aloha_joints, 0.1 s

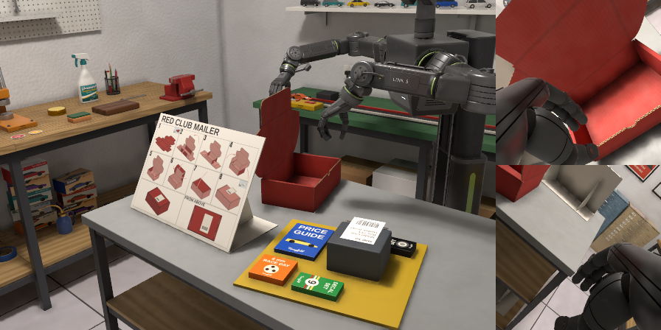R joints 81 87 -87 102 123 -51 -45, 465 -363 162, 3 16 -99, 67 73 14, 40, tips 13 13 104, 17 66 105, 3 65 105, -10 67 102, -23 68 92. L joints 125 87 -119 133 84 -62 22, 407 276 208, -6 3 -100, -89 46 7, 24, tips 13 -21 105, 18 -57 105, 4 -57 105, -10 -58 102, -23 -60 92. Torso joints 738. Base. Camera 743 1609 645, -6 -93 -36, -100 8 -4
[2.190, 1.514, -2.075, 2.328, 1.472, -1.085, 0.377, 0.30, 0.013, -0.021, 0.105, 0.018, -0.057, 0.105, 0.004, -0.057, 0.105, -0.010, -0.058, 0.102, -0.023, -0.060, 0.092, 1.418, 1.524, -1.521, 1.776, 2.138, -0.895, -0.789, 0.50, 0.013, 0.013, 0.104, 0.017, 0.066, 0.105, 0.003, 0.065, 0.105, -0.010, 0.067, 0.102, -0.023, 0.068, 0.092, 0.738, 0.000, 0.000, 0.000]

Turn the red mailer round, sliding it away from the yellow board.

[2.190, 1.514, -2.075, 2.330, 1.470, -1.085, 0.380, 0.30, 0.013, -0.020, 0.105, 0.018, -0.057, 0.105, 0.004, -0.057, 0.105, -0.010, -0.058, 0.102, -0.023, -0.060, 0.092, 1.418, 1.524, -1.522, 1.774, 2.140, -0.896, -0.791, 0.50, 0.013, 0.013, 0.104, 0.017, 0.065, 0.105, 0.003, 0.065, 0.105, -0.010, 0.067, 0.102, -0.023, 0.068, 0.092, 0.738, 0.007, 0.013, -0.054]
